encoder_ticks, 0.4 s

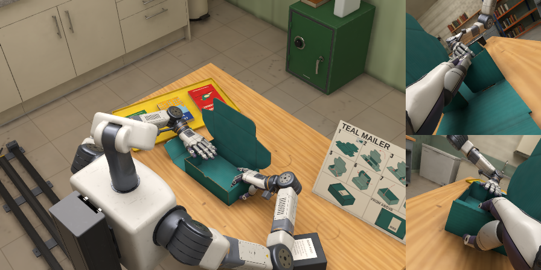R joints 41 21 -44 73 104 -76 -60, 501 -8 33, -32 42 -85, 6 90 42, 25, tips 18 28 125, 22 74 126, 4 62 122, -14 64 120, -38 119 90. L joints 53 43 -68 52 142 -86 -105, 531 241 9, -13 -53 -84, 6 84 -54, 29, tips 51 -105 74, 27 -145 95, 4 -154 102, -17 -145 97, -38 -122 86. Torso joints 680. Base. Camera -428 -854 1500, 49 54 -68, 70 -71 -6
2514,2290,1543,2873,3234,1181,1368,25,18,28,125,22,74,126,4,62,122,-14,64,120,-38,119,90,2647,2540,1277,2636,3661,1075,858,29,51,-105,74,27,-145,95,4,-154,102,-17,-145,97,-38,-122,86,680,0,0,2048

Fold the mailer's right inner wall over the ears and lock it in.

2549,2302,1510,2941,3165,1202,1487,36,16,23,125,21,71,126,4,77,126,-13,71,122,-28,93,108,2644,2524,1269,2607,3656,1066,855,32,54,-102,76,27,-146,94,5,-154,102,-17,-145,97,-42,-125,81,680,0,0,2048
